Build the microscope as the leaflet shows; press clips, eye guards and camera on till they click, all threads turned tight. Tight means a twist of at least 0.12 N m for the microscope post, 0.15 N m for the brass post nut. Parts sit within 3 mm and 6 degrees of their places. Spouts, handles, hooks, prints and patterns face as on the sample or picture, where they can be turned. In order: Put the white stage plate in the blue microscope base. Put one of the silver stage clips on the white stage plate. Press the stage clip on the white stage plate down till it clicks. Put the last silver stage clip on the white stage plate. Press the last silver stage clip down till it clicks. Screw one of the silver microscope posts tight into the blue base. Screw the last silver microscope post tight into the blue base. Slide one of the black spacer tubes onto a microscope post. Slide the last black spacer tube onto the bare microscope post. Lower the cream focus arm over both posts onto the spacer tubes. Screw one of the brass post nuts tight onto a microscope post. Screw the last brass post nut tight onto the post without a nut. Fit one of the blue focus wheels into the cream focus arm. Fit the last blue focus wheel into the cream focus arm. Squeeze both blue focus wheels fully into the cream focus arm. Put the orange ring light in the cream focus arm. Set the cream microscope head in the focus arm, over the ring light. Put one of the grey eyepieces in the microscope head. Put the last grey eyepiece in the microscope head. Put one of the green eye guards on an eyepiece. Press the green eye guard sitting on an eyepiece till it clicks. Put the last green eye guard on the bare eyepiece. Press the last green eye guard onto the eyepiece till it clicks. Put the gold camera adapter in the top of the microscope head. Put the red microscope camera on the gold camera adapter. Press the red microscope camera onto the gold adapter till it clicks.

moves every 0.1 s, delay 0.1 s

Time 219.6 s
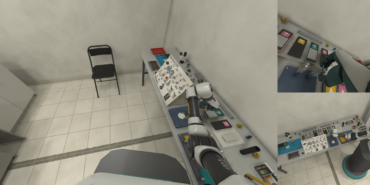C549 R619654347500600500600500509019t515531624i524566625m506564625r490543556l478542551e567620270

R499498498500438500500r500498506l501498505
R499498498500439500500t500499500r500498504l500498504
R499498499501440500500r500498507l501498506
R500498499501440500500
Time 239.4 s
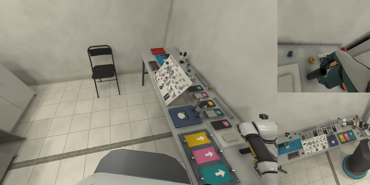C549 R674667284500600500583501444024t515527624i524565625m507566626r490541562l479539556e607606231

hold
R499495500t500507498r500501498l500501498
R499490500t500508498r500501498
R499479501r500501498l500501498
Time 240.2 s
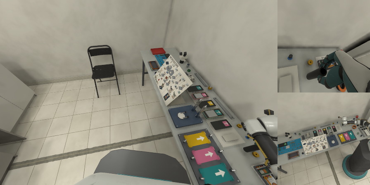C549 R672654288500600500587500450023t515527624i524565625m506565625r490542558l478541552e613598227

R472475535500480501500r500501498
R472478537500479500500l500500499
R472479537500479500500
R472479537500479500500
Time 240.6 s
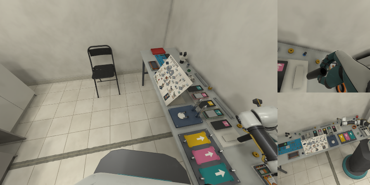C549 R663646299500600500596500472023t515527624i524565625m507565625r490543556l478541551e612599228

R472478537500479500500
R472479537500479500500
R472479536500479500500
R472479536500479500500
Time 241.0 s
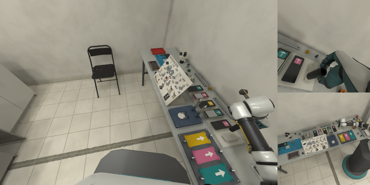C549 R651638315500600499600500503023t515527624i524565625m507565625r490543556l478541551e606607238

R472479536500479500500
R472478537500479500500
R472479537501479500500
R472479536501479500500
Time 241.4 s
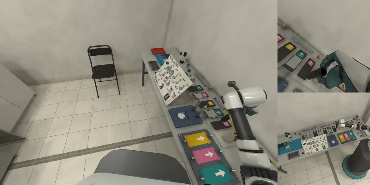C549 R642631327500600499596500527023t515527624i524565625m507565625r490543556l478541551e601611246

R471479536500478500500
R472478535500479500500
R472478536500479500500
R472479536500479500500
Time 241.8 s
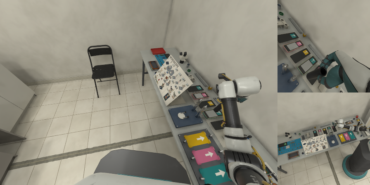C549 R631623343500600499583500555023t515527624i524565625m507565625r490543556l478541551e591613261

R472479536500479500500
R473479534501480500500
R475480531501481500500
R479483526501484500500
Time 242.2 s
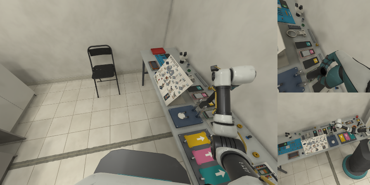C549 R621615356500600499565500576023t515527624i524565625m507565625r490543556l478541551e584610274

R483487519500488501500
R489491512500492501500t499508498
R494494505
hold
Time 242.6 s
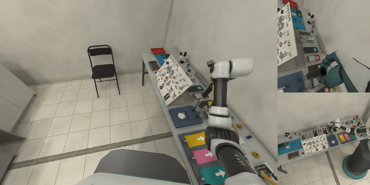C549 R617612362499600499555501583023t515527624i524565625m507565625r490543556l478541551e581607279

hold
hold
hold
hold
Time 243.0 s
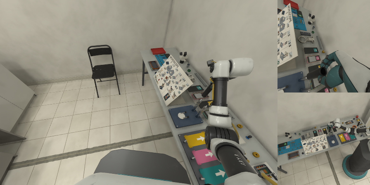C549 R616612362499600499556501583023t514527624i524565625m507565625r490543556l478541551e581607279

R498499498
hold
hold
Rt501509499
hold
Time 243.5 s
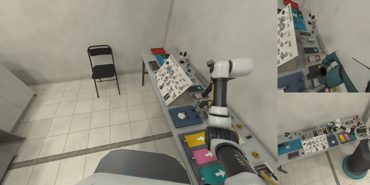C549 R616612362499600499556501583023t514527624i524565625m507565625r490543556l478541551e581608279

hold
R498505499500500498500t502514496i499494499m499492497r499500501
R497513499500500497500t502521493i499491498m499489495
R495517498500500497500t502522493
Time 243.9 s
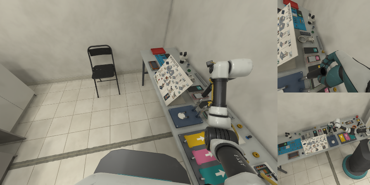C549 R616615362501600499556500583022t515528624i524565626m506565625r490543557l478541551e580609278

R496513498500501497500i499489497m500487495r500500499
R497506499
R498502499500500499500
R499499499
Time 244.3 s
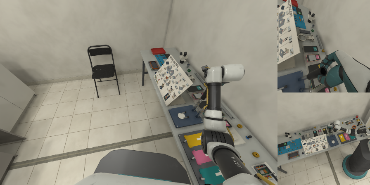C549 R615619362503600499556499583021t515528624i524564625m506565625r490543556l478541551e578611277

hold
hold
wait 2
R499498499501500501500
R499499499502500503500
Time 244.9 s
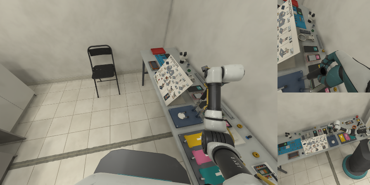C549 R615619362503600499556499583021t515528624i524564625m506565625r490543556l478541551e578611276

R499501499
R499502499
R499503499
R499503499
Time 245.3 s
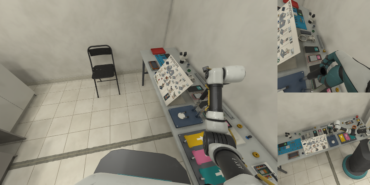C549 R615620362501600501556499583021t515528624i524564625m506565625r490543556l478541551e579612275

R499504499
R499504499
R499504499
R498504499
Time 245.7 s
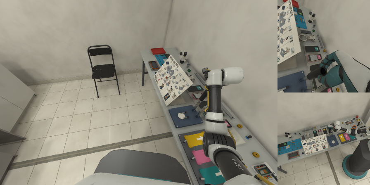C549 R616623362501600501556499583021t515528624i524564625m506565625r490543556l478541551e579612274

R498504499
R498504499
R499503499
R499504499
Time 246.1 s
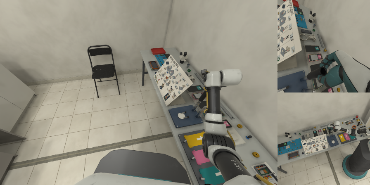C549 R615625362501600501556499583021t515528624i524564625m506565625r490543556l478541551e579613274

R499504499
R499504499
hold
hold
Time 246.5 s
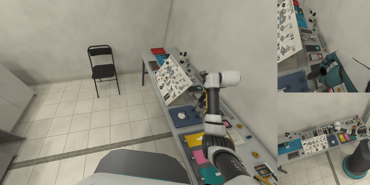C549 R615627362501600501556499583021t515528624i524564625m506565625r490543556l478541551e578614273

hold
R499510499
R499522499
R499532499
R499533499
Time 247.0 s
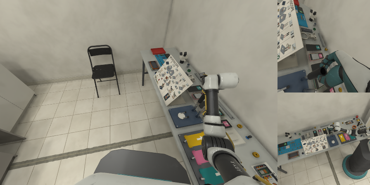C549 R616633362501600501556499583021t515528625i524564625m506565625r490543556l478541551e577616271

R498534499
R498534499
R498533499
R498534499
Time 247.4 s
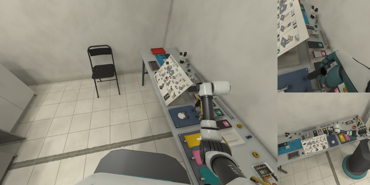C549 R616646362501600501556499583021t515528624i524564625m506565625r490543556l478541551e575619268

R498533499
R497531499
R497524499
R497516499
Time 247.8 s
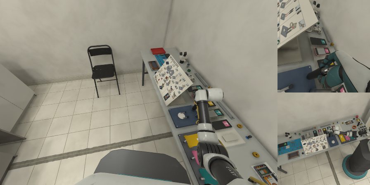C549 R616659362501600501556499583021t515528624i524564625m506565625r490543556l478541551e573620267

R498508499
Rt504521493i498489497
hold
hold
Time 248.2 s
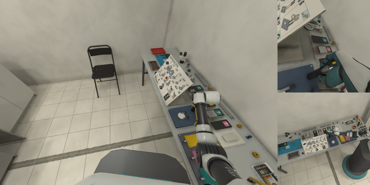C549 R616662362501600501556499583021t515528624i524564626m506565625r490543556l478541551e572620266

R499498499
hold
hold
hold
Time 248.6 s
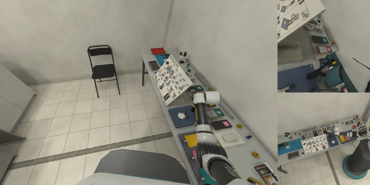C549 R616662362501600501556499583021t516528624i524564626m506565625r490543556l478541551e573620266

R499498499
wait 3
Rt501520494m499488495
Rt501510498i499495499m500494498
Rt500499500i500501500m501500500
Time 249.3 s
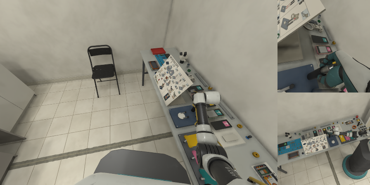C549 R616663362501600501556499583021t516528624i524564626m506565625r490543556l478541551e573620266

Rt500498500i500502500m500502500
Rt500496500i500504500m500504500
Rt500491500i500510500m500509500r500499502l500499501
Rm500510500r500497504l500499503
